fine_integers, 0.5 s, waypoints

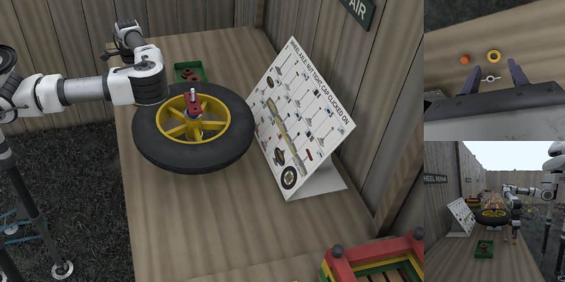R 558 291 868, 1 0 -100, -4 100 0, 54. Base. Camera 578 -919 1823, 14 69 -71, 98 -19 1
55844,29145,86813,-654,31351,63,5437,0,0,0

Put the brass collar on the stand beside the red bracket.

55773,29035,81235,-658,31354,67,5437,-8,5,2
